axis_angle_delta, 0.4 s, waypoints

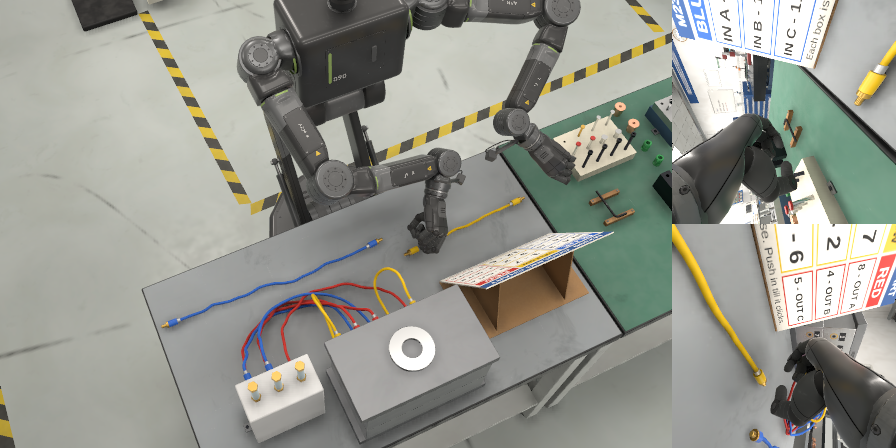R 443 5 48, 4 -71 -71, 100 5 0, 12, tips 17 28 107, 18 66 108, 6 44 74, -10 40 66, -22 39 60. L 419 450 87, -2 71 -71, -100 -2 0, 12, tips 17 -28 106, 17 -66 107, 6 -44 74, -10 -40 66, -22 -39 60. Base. Camera 1173 -534 1745, -45 20 -87, 41 91 -1

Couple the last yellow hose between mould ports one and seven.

right position: -0.2 -0.1 -4.7; gripper: 1.2; thumb: 0.0 0.0 0.0; index: 0.0 0.0 0.0; middle: 0.0 0.0 0.0; ring: 0.0 0.0 0.0; little: 0.0 0.0 -0.1
left position: 0.0 -0.1 0.0; gripper: 1.2; thumb: 0.0 0.1 0.0; index: 0.0 0.0 0.0; middle: 0.0 0.0 0.0; ring: 0.0 0.0 0.0; little: 0.1 0.0 0.0
base: 0.0 0.0 0.0
